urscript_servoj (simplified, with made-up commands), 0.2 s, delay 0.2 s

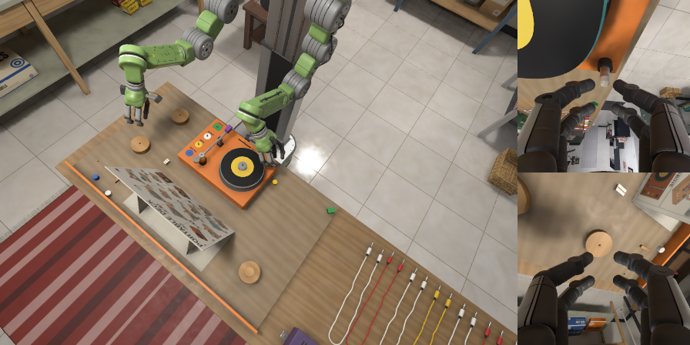R joints -2 26 22 71 132 130 105, 659 -181 194, 27 0 -96, 83 50 23, 26, tips 18 -21 147, 18 21 147, -18 21 147, -18 -21 147. L joints -3 -13 34 91 75 156 111, 412 317 123, -10 56 -82, -98 -18 0, 23, tips 19 19 146, 18 -19 146, -18 -19 146, -18 19 146. Torso joints 830. Base. Camera 931 517 1114, -39 -20 -90, -62 78 10
right: servoj([-0.0332, 0.4599, 0.3819, 1.2381, 2.3125, 2.2665, 1.8273])
right: rq_move(203)
right: set_thumb([0.018, -0.021, 0.147])
right: set_index([0.018, 0.021, 0.147])
right: set_middle([-0.018, 0.021, 0.147])
right: set_ring([-0.018, -0.021, 0.147])
left: servoj([-0.0584, -0.2220, 0.5998, 1.5822, 1.3162, 2.7205, 1.9386])
left: rq_move(209)
left: set_thumb([0.019, 0.019, 0.146])
left: set_index([0.018, -0.019, 0.146])
left: set_middle([-0.018, -0.019, 0.146])
left: set_ring([-0.018, 0.019, 0.146])
set_torso([0.830])
set_base([0.000, 0.000, 0.0000])

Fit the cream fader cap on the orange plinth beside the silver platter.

right: servoj([-0.1051, 0.4547, 0.3127, 1.2286, 2.4124, 2.0578, 1.7297])
left: servoj([0.1006, -0.1222, 0.6986, 1.4415, 1.5588, 2.6867, 1.8917])
left: rq_move(210)
left: set_thumb([0.019, 0.020, 0.146])
set_base([0.000, 0.000, 0.0002])
